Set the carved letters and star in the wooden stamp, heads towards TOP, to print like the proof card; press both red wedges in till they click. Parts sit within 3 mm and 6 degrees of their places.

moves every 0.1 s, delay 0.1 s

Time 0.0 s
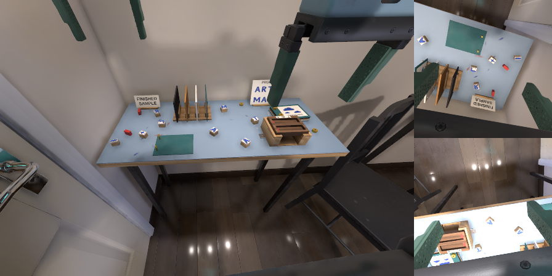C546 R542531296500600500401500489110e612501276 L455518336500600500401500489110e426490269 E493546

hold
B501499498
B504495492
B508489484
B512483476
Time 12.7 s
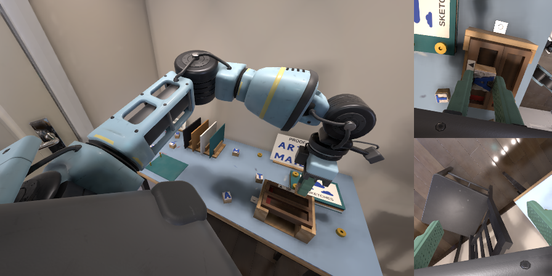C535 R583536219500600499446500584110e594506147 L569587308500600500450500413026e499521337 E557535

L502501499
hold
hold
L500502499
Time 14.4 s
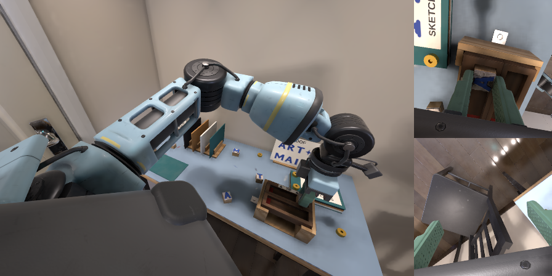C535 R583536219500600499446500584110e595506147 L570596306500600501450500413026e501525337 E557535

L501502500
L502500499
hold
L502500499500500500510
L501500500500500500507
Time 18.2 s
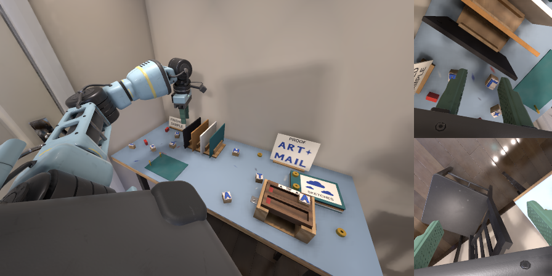C535 R583536219500600499446500584110e594506147 L477582398500600500486500401041e421543346 E557535

L472533527501496500500
L475531524501497500500
L484525516500498500500
L494518507500498500500
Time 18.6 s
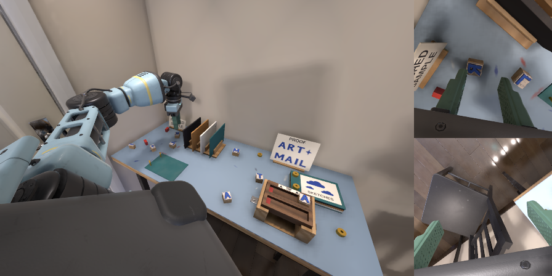C535 R583536219500600499446500584110e594506147 L464598411500600500492500400041e421546346 E557535

L499509502
L500503500
hold
hold
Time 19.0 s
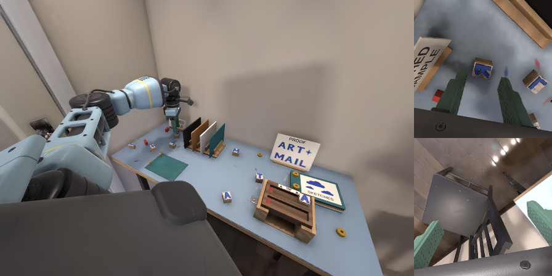C535 R583536219500600499446500584110e594506147 L463601412500600500494500400041e421546346 E557535

L500504500501502500500
L501509501501504500500
L500512501500503501500
L501512501500502500500
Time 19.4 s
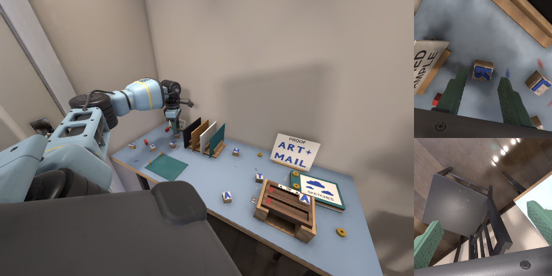C535 R583536219500600499446500584110e594506147 L463605412499600501490501401041e421546346 E557535

L501511500
L500509499500500500494
L500506500
L500503500
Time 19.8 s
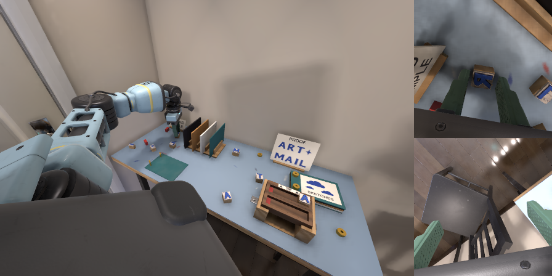C535 R583536219500600499446500584110e594506147 L463608412500600501489501401035e422547346 E557535

hold
L500500500500500500487
hold
hold
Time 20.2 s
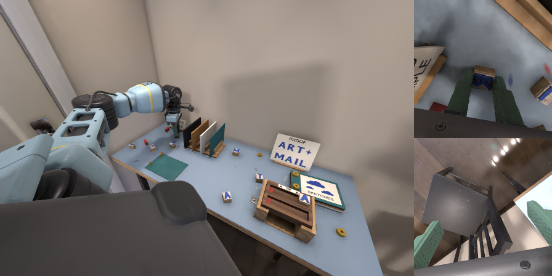C535 R583536219500600499446500584110e594506147 L463609412500600501489501401026e422547346 E557535

hold
L500500500500500500495
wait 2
L500492500
L500483498
L500472489
L500464478
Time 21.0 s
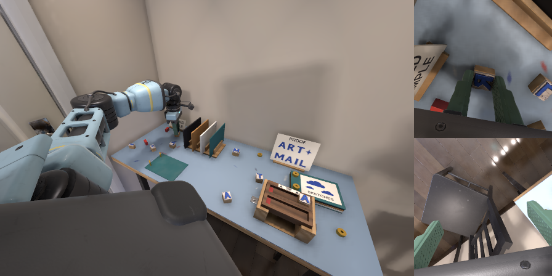C535 R583536219500600499446500584110e594506147 L463605411500600501489501401026e421546346 E557535

L500462468500502500500
L500465461499503500500
L500475455499504500500
L502484450499504500500
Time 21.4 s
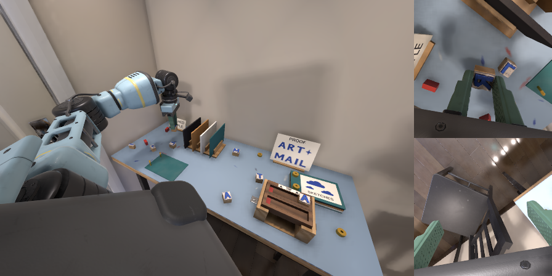C535 R583536219500600499446500584110e594506147 L463588397500600502486502401026e410549339 E557535

L505492448499504500500
L511498448499505501500
L523500453499505501500
L534501460499504500500
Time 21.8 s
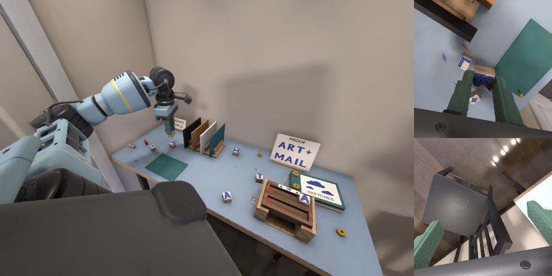C535 R583536219500600499446500584110e595506147 L466585377500600502480502402026e404552335 E557535

L542501466499504500500
L546500471499504500500
L548500473499505499500
L548500474500505499500
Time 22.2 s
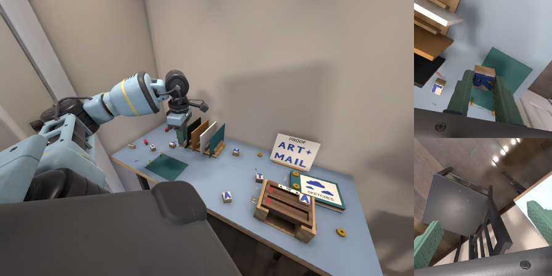C535 R583536219500600499446500584110e594506147 L482585362499600501475501403026e410548339 E557535

L547500473500504500500
Re500500499 L547500473500504500500e540484517
L547501472499504500500
L546500472500504499500
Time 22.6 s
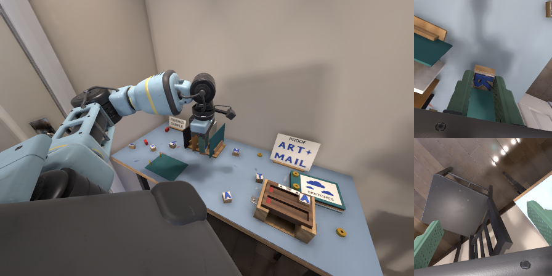C535 R583536219500600499446500584110e594505147 L505585348499600502467501405026e431540349 E557535

L545501471500504499500
L545500471500505499500e547487507
L545500471499505500500e549486504
L545500472500504500500e552486500
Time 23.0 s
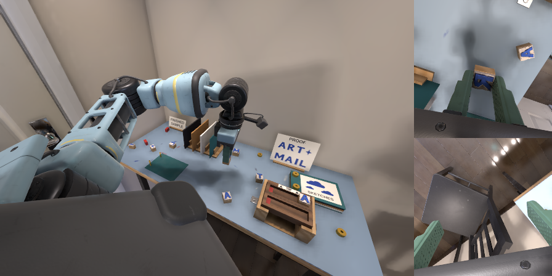C535 R583536219500600499446501584110e594505147 L525586336500600501461501408026e452535352 E557535

L545500471500504500500
L545500471500504499500
L545500471500504499500
L544500471500504500500
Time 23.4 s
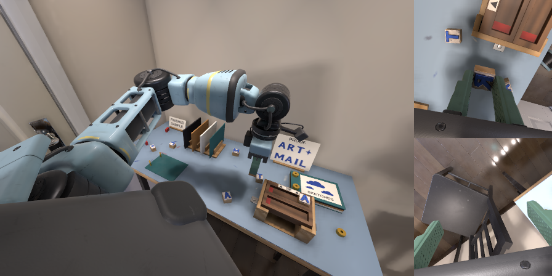C535 R583536219500600499446501584110e594506147 L542586324499600501456501410026e469532351 E557535

L543501472500504500500e548495484
L539501475500504499500e541494483
L529502482500503499500
L517504489
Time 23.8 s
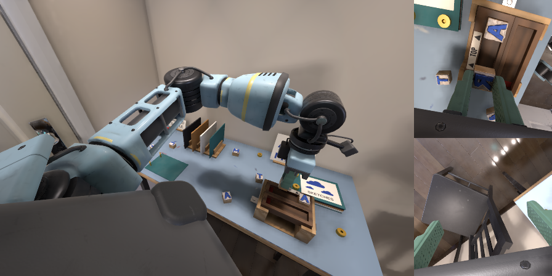C535 R583536219500600499446500584110e594506147 L560586312499600501451501413026e490529344 E557535

L507504495
L502501499
hold
hold
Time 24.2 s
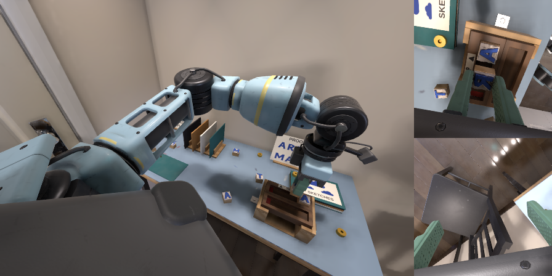C535 R583536219500600499446500584110e594506147 L565588309500600501450501413026e495530342 E557535

L499505500499501500500
L499510500
L499511500
L500510500
